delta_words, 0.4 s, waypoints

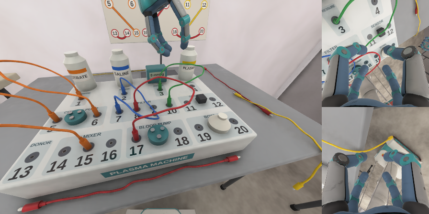R 492 245 89, -36 89 27, -25 18 -95, 42, tips 0 -28 123, 28 0 123, 0 28 123, -28 0 124. L 34 57 291, 43 90 -8, 75 -31 59, 42, tips 0 28 123, 28 0 123, 0 -28 123, -28 0 123. Base. Head 0 41. Camera 1051, 0 66 75, 100 0 0

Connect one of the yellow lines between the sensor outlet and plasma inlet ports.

R left 2 down 124 near 34 tipnear 1 tipright 1 open 1t500500501i500500500m500500500r499500500 L away 1t500500500i499500500m500501500r501500500 B500500500
